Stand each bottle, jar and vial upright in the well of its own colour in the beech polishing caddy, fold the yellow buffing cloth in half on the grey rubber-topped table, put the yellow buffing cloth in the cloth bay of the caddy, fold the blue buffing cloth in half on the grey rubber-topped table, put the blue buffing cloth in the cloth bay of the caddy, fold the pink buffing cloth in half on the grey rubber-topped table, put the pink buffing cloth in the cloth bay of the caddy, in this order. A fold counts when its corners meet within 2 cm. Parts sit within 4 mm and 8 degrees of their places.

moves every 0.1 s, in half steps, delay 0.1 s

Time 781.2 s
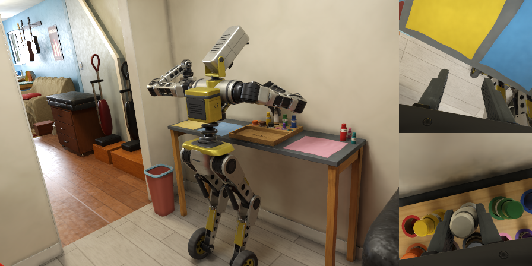C517 R619626726530591529570500429031e626591643 L476588776500600500586500449050e422565740

hold
hold
hold
R500504500
R499508498
R499508498
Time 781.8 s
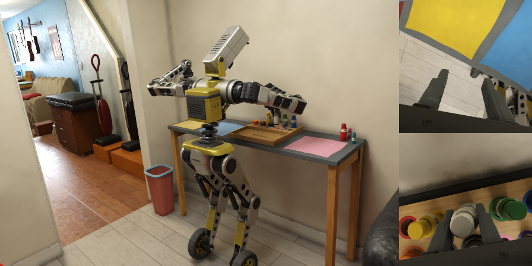C517 R619628726530591530570500429031e626592643 L476588776500600500586500449050e422565740

R500508500
R500510500
R500512500
R500514500
R500514500
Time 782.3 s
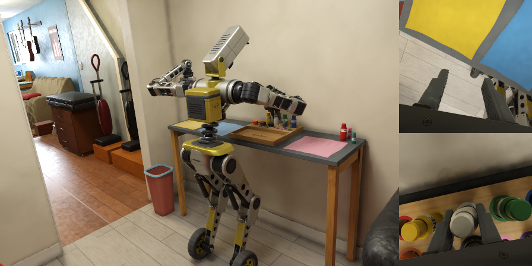C517 R619631726530591530570500429031e625594642 L476589776500600500586500449050e422565740

R500514500
R500514500
R500512500
R500508500
hold
